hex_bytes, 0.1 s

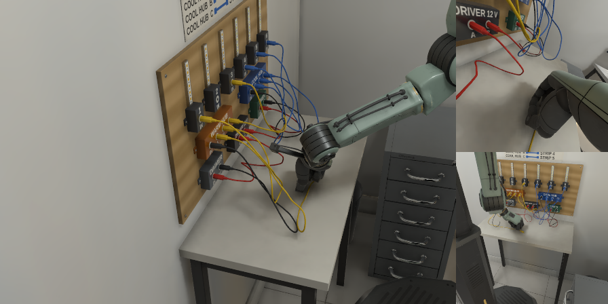R 150 774 1043, -19 98 8, 35 -1 94, 0, tips 22 47 128, 25 62 131, 8 52 86, -13 49 76. Base. Camera 780, -3 53 85, 100 6 0

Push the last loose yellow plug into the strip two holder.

7E7804813800800800FFF80080080080080080080080080080080D7F6800800800
